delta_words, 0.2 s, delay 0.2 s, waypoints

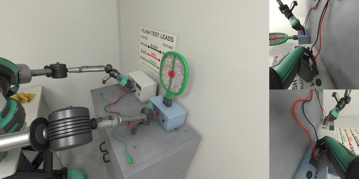R 119 561 582, 64 69 34, -47 1 88, 2, tips 19 34 106, 18 58 108, 7 45 63, -10 43 56, -22 42 51. L -32 559 889, 65 70 31, -44 0 90, 3, tips 18 -34 106, 19 -58 108, 7 -45 62, -10 -44 56, -22 -42 51. Base. Camera 1507, 0 54 84, 100 0 0

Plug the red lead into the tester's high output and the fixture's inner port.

R right 14 away 4 cw 1 close 2t501522485i505479484m500500500r500500500l500500499 L right 10 down 2 away 8 tipaway 0 close 2t501479486i503522484m500499500r500500499l500500500 B501500500
